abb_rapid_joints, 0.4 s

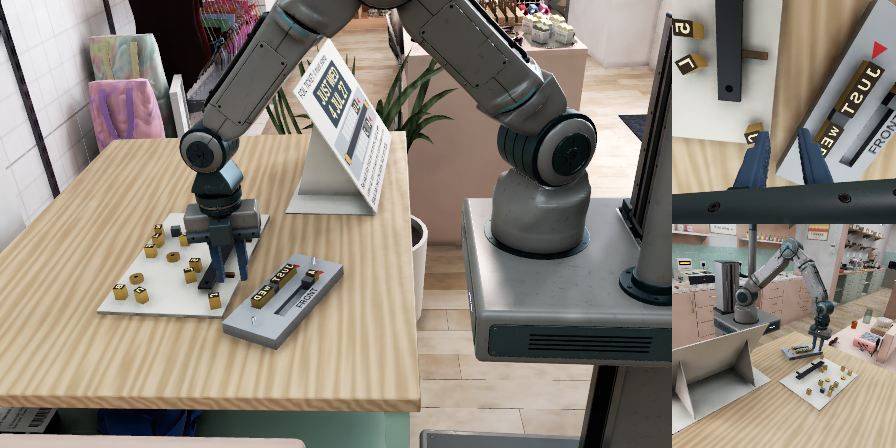R joints -28 37 -22 106 20 41 74, 551 96 67, 0 1 -100, -99 -17 0, 26. Torso joints 559. Base. Camera 253 916 629, 13 -86 -49, -99 -11 -6
MoveAbsJ [-27.5,37.0,-21.8,105.7,20.4,41.2,74.4], vmax, fine, tool0;
g_MoveTo 25.9;
Set_torso [559.0];
Set_base [0.0,0.0,0.0];

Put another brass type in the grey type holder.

MoveAbsJ [-24.5,41.6,-18.5,98.4,18.8,42.7,66.6], vmax, fine, tool0;
